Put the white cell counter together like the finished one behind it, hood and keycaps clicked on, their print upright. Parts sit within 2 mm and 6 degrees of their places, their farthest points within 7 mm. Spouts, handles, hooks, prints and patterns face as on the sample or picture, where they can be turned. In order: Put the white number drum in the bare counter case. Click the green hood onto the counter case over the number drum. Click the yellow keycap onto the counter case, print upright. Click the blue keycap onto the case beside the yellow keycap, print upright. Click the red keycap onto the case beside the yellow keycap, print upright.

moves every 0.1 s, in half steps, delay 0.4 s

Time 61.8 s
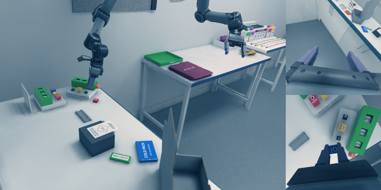C528 R436646534473596493477501597025e439567619 L647595577492563422401490502094e615559694

R494530501
R500526500
R500514500
hold
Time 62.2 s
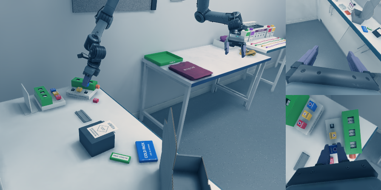C528 R429645538464593507517500599025e443569618 L647595577492563422401490502094e615559694

R500500500
hold
hold
R500502500
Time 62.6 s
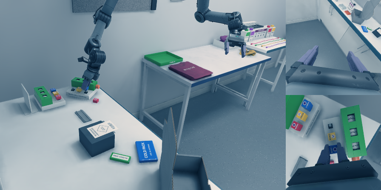C528 R428651539462592509522500597025e441568615 L647595577492563422401490502094e615559694

R500508500
R500510500
R500510500
R500512500
R500512500
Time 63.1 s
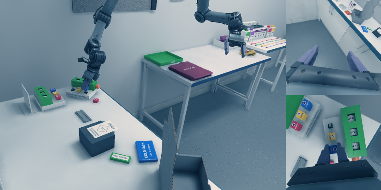C528 R428651539463592509522500597025e441568615 L647595577492563422401490502094e615559694

R502514501
R500510500
R501510503
R500512504
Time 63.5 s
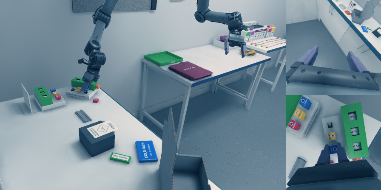C528 R428654539463592509522500597025e440567614 L647595577492563422401490502094e615559694

R500516507
R500518507
hold
hold
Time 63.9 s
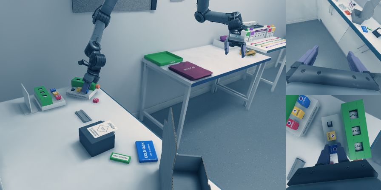C528 R428655539462592509522500597025e440567613 L647595577492563422401490502094e615559694

R500510504
R499502502500500500510
R499500502500500500506
hold
hold
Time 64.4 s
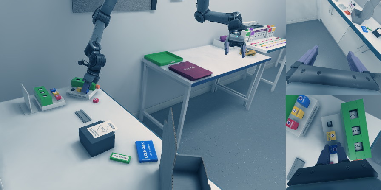C528 R428655539463592509522500597025e440567613 L647595576492563422401490502094e615559694

R501494498500500500513
R505470496
R515450491500502500500
R546464472500504500500
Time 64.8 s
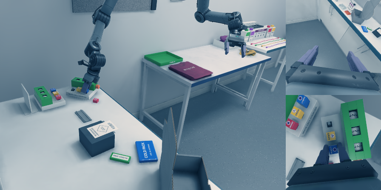C528 R428656539463592509522500597031e440567614 L647595577492563422401490502094e615559694

R573490454500504500500
R573512454499504502500
R553528467
R527534484500502500500
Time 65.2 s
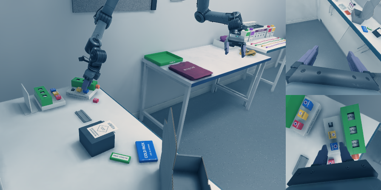C528 R430649537463592509523500597044e442568615 L647595577492563422401490502094e615559694

R509530494
R500518500
hold
hold
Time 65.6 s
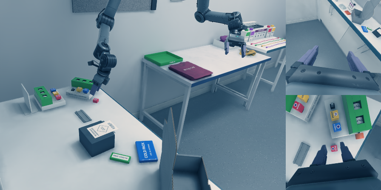C528 R443651529462592510526500597044e447570605 L647595577492563422401490502094e615559694

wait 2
R500516500
R500532500
R501534498500498500500
R501528498
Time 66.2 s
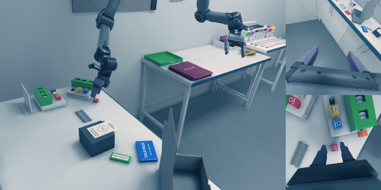C528 R444655528463592510526500597044e447570602 L647595577492563422401490502094e615559694

R500522500
R499516502
R500508500
hold
